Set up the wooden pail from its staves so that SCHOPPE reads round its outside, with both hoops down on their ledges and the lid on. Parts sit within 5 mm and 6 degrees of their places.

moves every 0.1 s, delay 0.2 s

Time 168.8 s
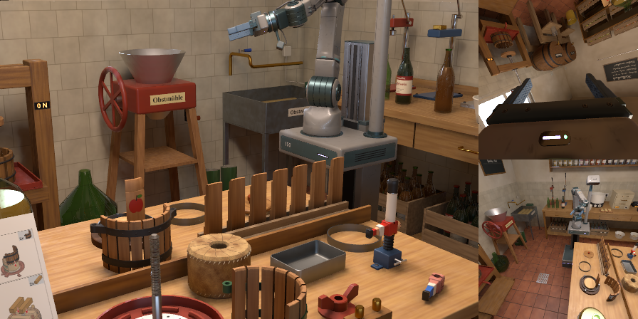C516 R492536759405529494499476403110e591500837

hold
B496500495
B485500481
B470501462
R502499503 B456502443
B447503432
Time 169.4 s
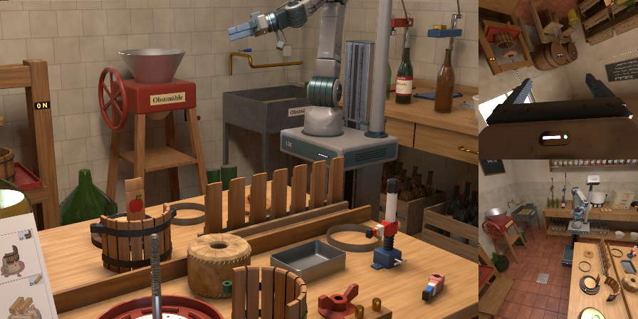C516 R492536763405530496496476403110e593500838

B443504429
R500499501 B446503432
B454503443
R499500499 B466502459
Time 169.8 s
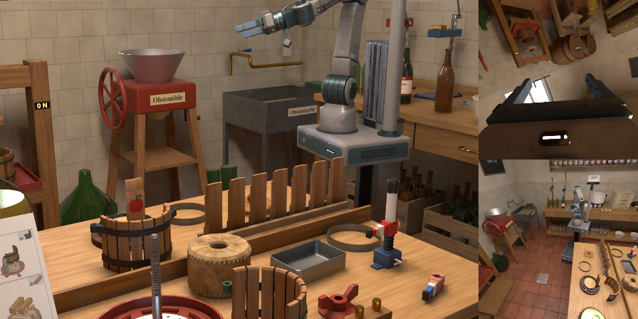C516 R501536789405530511481476405110e613500848

B481501477
B494500490
R498501498 B501500486
B502500469
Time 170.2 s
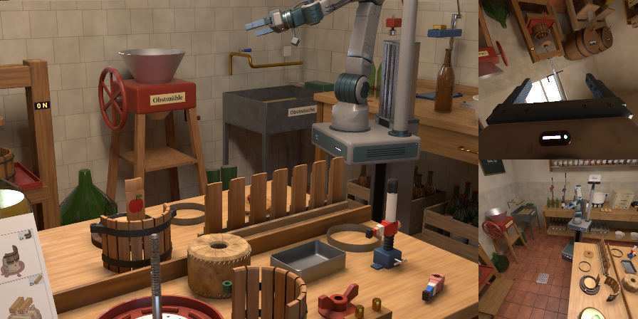C516 R511536809407529524469476408110e629500853

B501500450
R500500502 B500500436
B499500427
R500500501 B499500423
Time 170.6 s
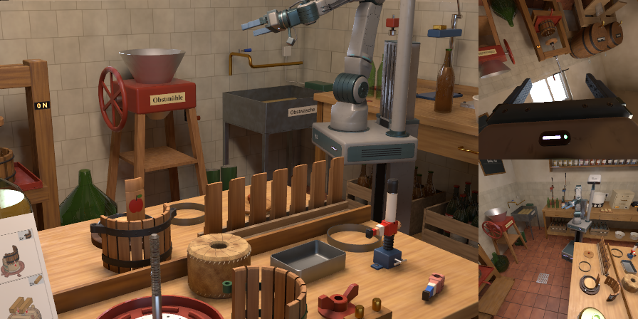C516 R508536819410529532461476411110e630500852

B500500421
B500500423
B500500428
B500500438
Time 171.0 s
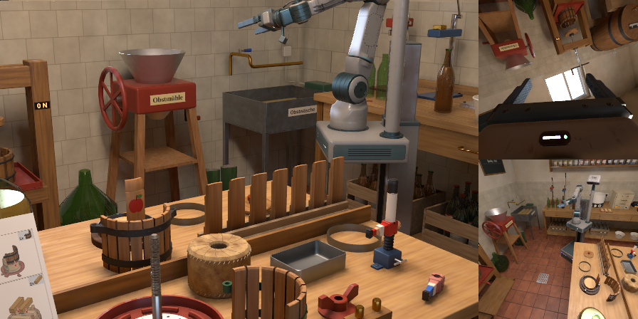C516 R508536844419529550443476421110e634500851

B500500452
B500500468
B500500484
R500500499 B504500494
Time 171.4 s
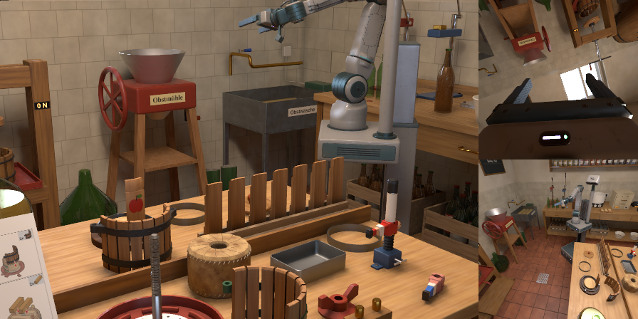C516 R511536862427530562432476431110e637500849

B511500494
R499500499 B522500487
B532500478
B541499471
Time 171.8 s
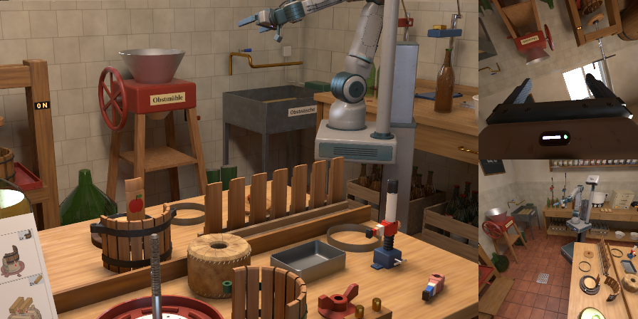C516 R510536866429529564429476433110e635500849

B549499466
R499500502 B557498461
B564498458
B569497454
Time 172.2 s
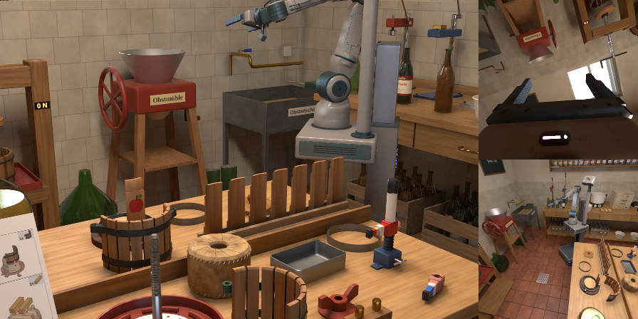C516 R496536878434529570424476439110e622500851

B572497453
B574497451
B576497450
B576496450
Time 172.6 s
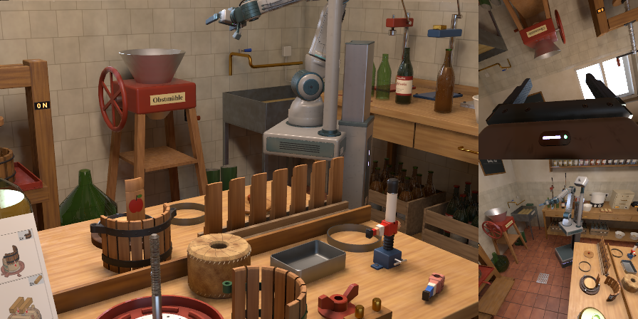C516 R476536902444529577417476449110e598500858

B574496451
B570497454
B565497459
B559498462
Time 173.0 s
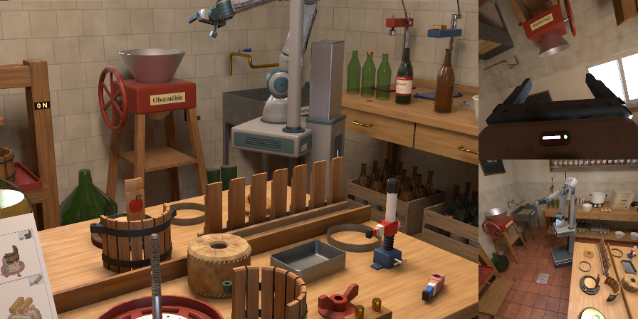C516 R457536930455530584411476461110e572500869

B552498466
R501500499 B544498473
B535499477
B526499484
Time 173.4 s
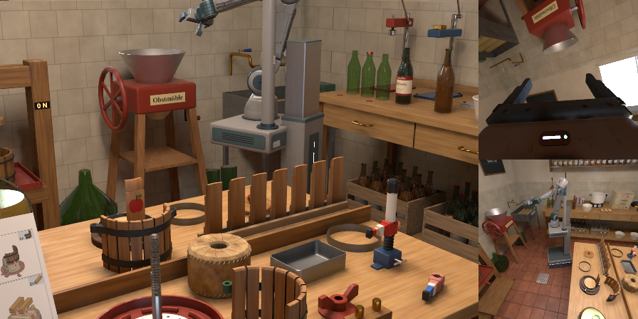C516 R447536950463530588408476470110e553500881

B516499492
hold
hold
hold
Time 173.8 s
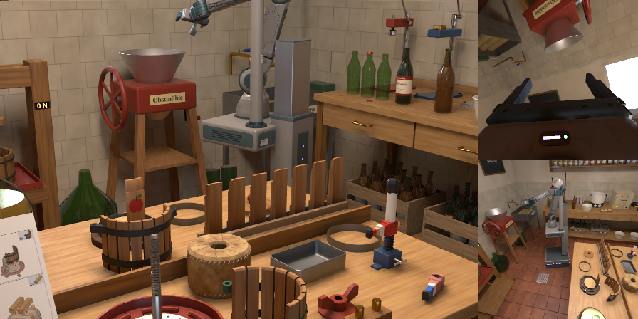C516 R442536961468530590406476474110e544500887

hold
hold
hold
B500500500
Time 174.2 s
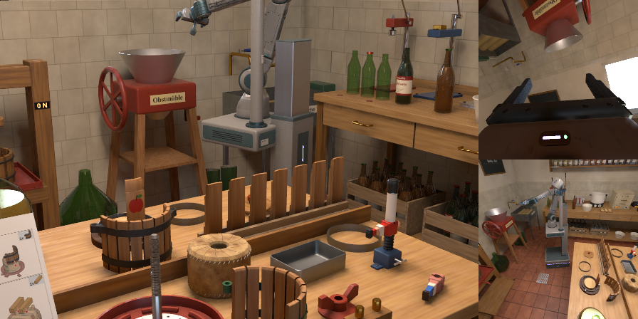C516 R442536961468530590406476474110e544500887

B500500501
B502500505
B504500509
B506500515
B507500520
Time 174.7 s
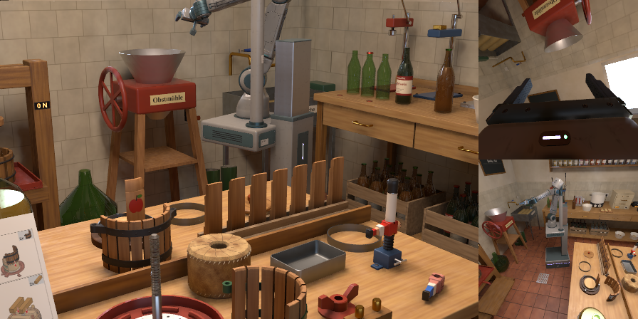C516 R442536961468529590406476474110e544500887

B509500524
B510500528
R499500500 B512500532
B514501536
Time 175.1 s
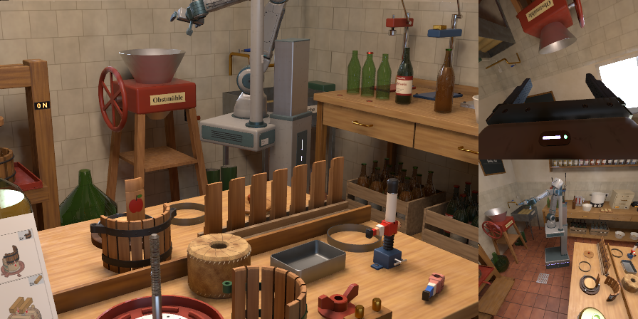C516 R435536958463529588408476469110e542500890

B516501540
B518501545
B519501549
B521501553
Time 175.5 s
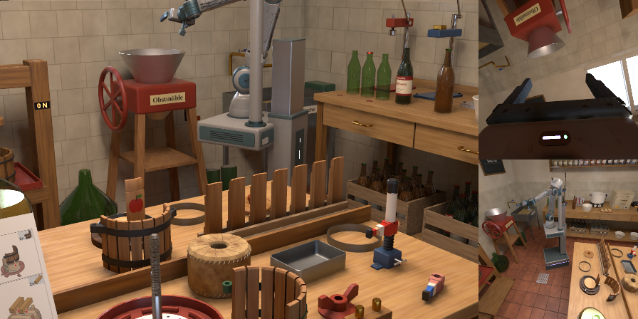C516 R423536952454530584412476460110e536500894

B522501557
R500500499 B524501560
B525502565
B526502568
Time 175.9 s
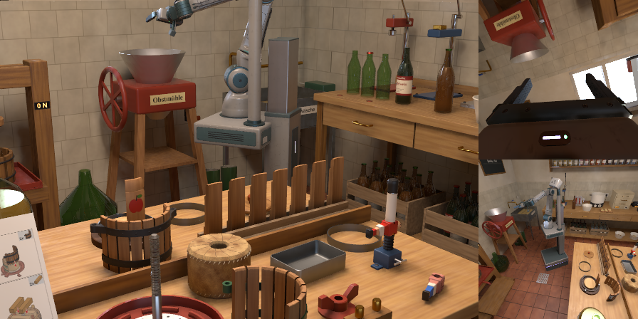C516 R407536941443529576418476448110e528500900

B527502572
B528502573
B530503576
B531503579
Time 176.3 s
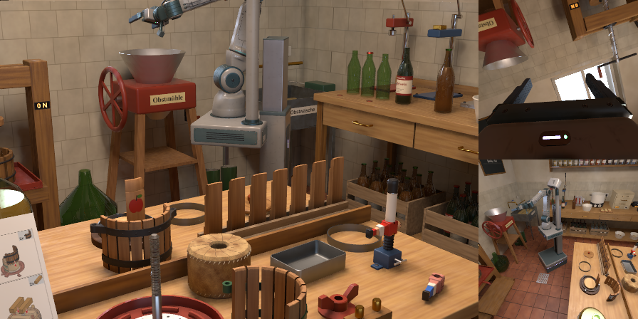C516 R392536926431529566427476435110e516500906

B532503581
B533503582
B534503585
B535503586
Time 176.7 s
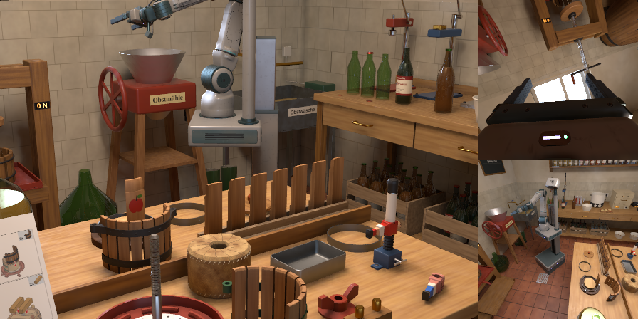C516 R373536899417530548445476420110e501500909

B535504588
R500500499 B536504589
B537504590
B537504589
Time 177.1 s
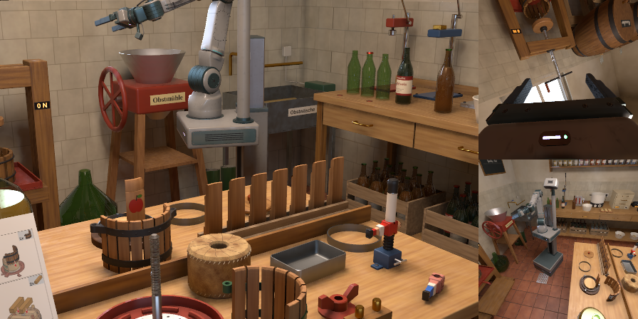C516 R361536869408530526466476409110e483500910

B537504591
B537504593
B538504593
B538504594
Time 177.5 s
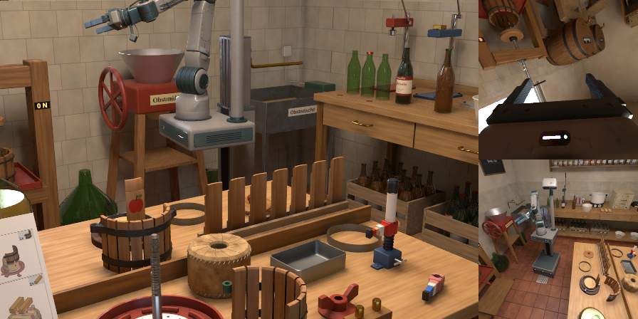C516 R357536839405530505488476404110e464500905

B538504594
B538504594
B538504594
B538504594
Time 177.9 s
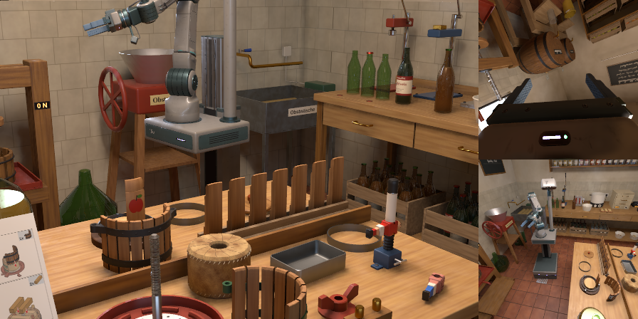C516 R361536804407530480513476404110e447500896

B537504593
B537504592
B536504591
B536504589
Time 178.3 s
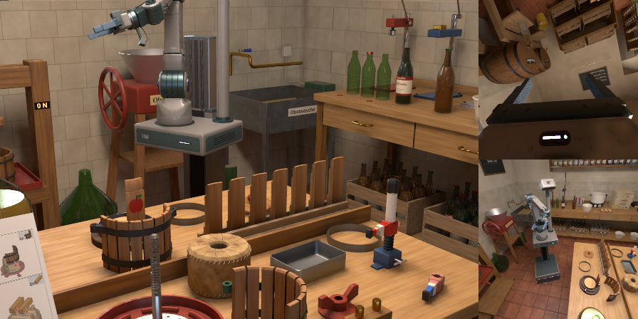C516 R376536767417530453541476412110e433500882

B535504588
B535504585
B534504583
B533504580
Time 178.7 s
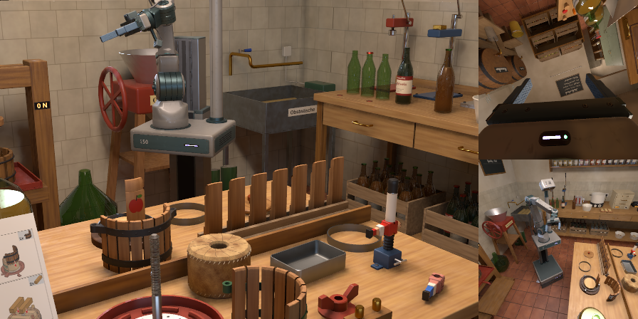C516 R398536740432530433562476425110e423500866

B532504577
B531503574
B531503570
R499500500 B529503568
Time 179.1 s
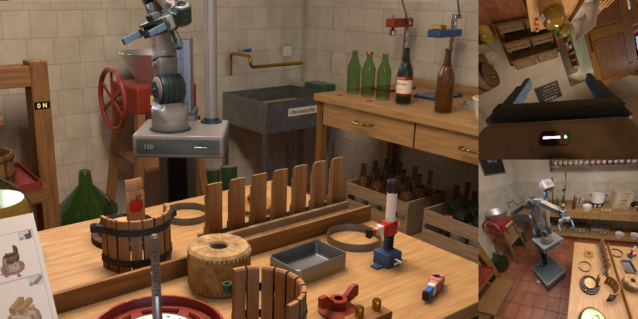C516 R424536721449529419578476442110e418500849

B528503566
B526503561
B526502557
B524502554
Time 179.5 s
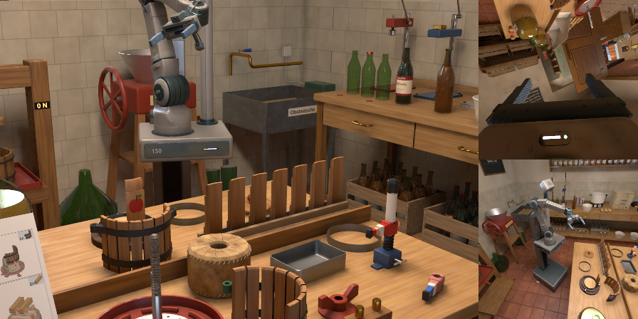C516 R449536709467530410588476460110e417500833

B523502551
B521502549
B520502545
B518502541
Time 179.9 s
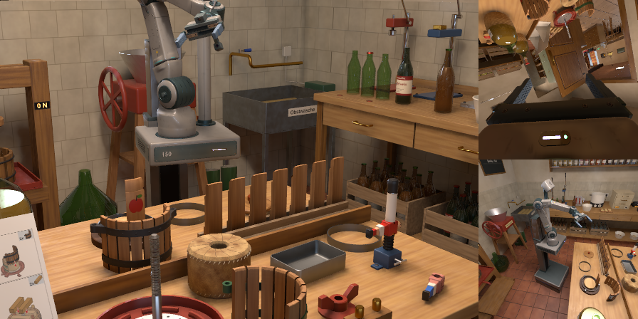C516 R471536704483529406594476475110e419500820

B517501538
B515501535
B514501532
B512501529
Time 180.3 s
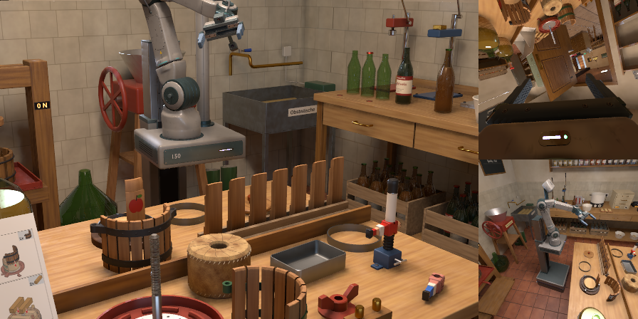C516 R488536702495529405596476487110e421500811

R499500500 B510501526
B508501522
B507501519
B505501515
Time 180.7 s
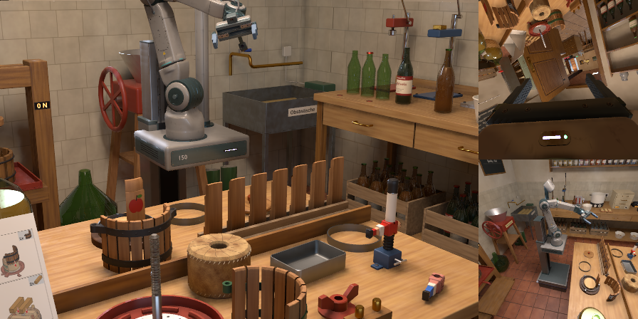C516 R498536702502530404597476494110e424500805

B504501510
B502501507
hold
hold
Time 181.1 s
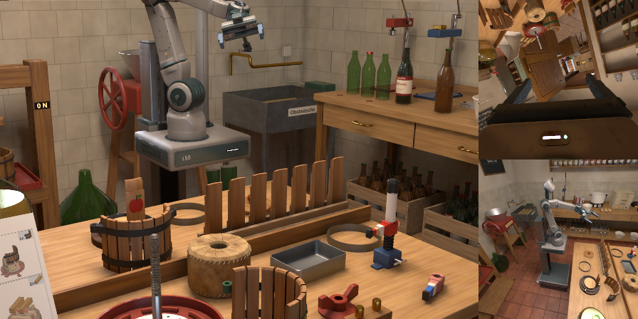C516 R503536702505530405597476498110e425500802

hold
R501505496503502498500 B500500500
R502511490507506496491
R504521481512510493500
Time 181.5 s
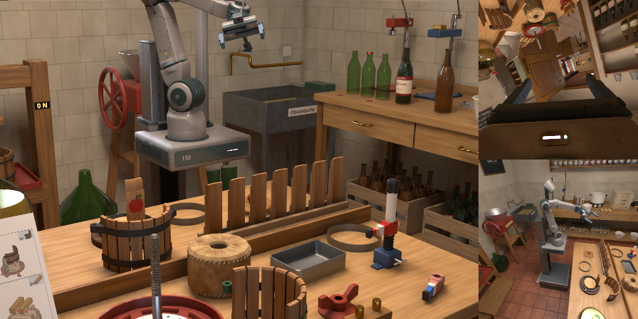C516 R503536702506529405597476499110e425500802

R506530474517514490483
R507539466523518487500
R509544462527520484491
R510547461529519482500
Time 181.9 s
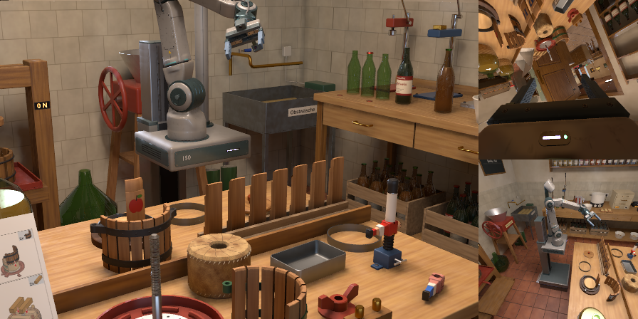C516 R504544696498543410593469483092e435497797

R508547464529517482491
R506545468528514482500
R505544471528510481491
R504544472528507480500
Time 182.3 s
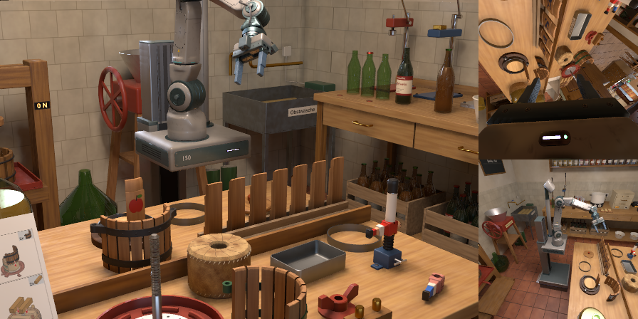C516 R508562681490575435576464446074e458496784

R503544472529505480490
R503545471530503479500
R503545471531501478490
R501544471531499477500
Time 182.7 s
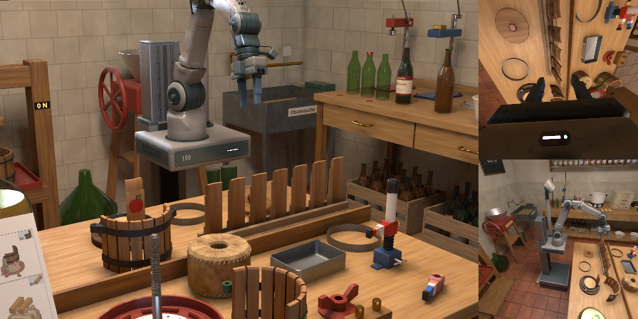C516 R510581668509596474558474423055e473502766

R500543472531498478493
R501540476527497480500
R503537481523497482497
R505530488516497486500
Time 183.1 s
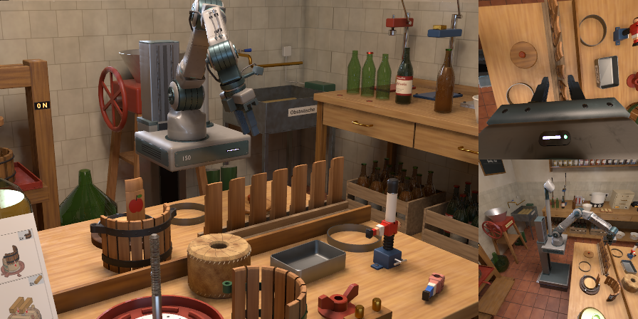C516 R510599656537592515554492416038e475518735

R505524494511498491500
R506515499505499495500
R505509502
R503504502
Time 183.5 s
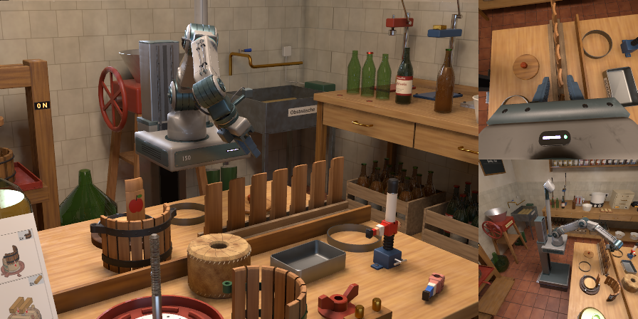C516 R512610651551579535556500417035e471536715

hold
hold
hold
R501503501
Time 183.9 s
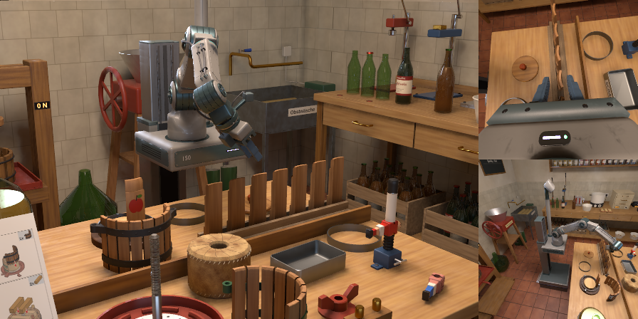C516 R513612652552578535556500417035e471538714

R503508502
R505515503501499500500
R507521503
R509526504
R509528505
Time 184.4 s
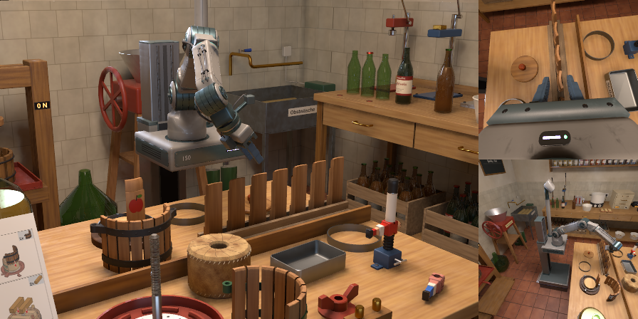C516 R514615653551578535556500417035e471539714

R508526504
R506523504e509509496
R504517503e507507497
R503511502
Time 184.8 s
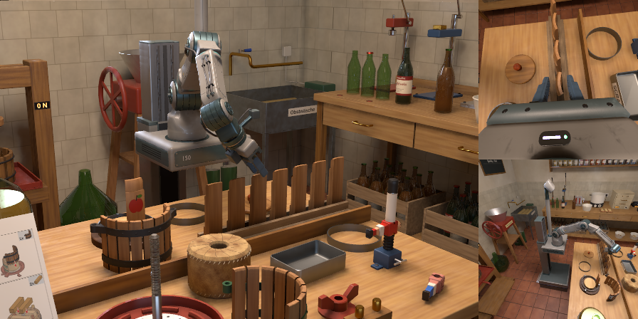C516 R517625654551578536557500418035e473542712

R501506501500500500500
R500502500
hold
R500499500500500500465
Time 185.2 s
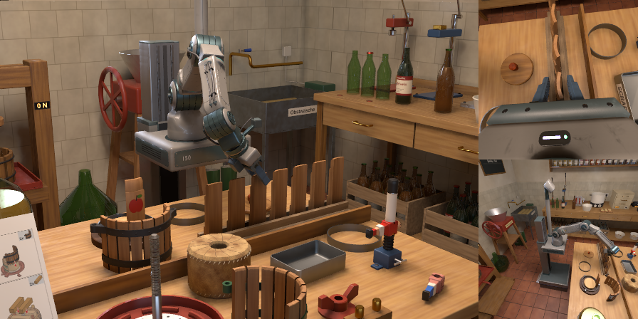C516 R518630655551578536557500418035e475544711

hold
hold
hold
hold
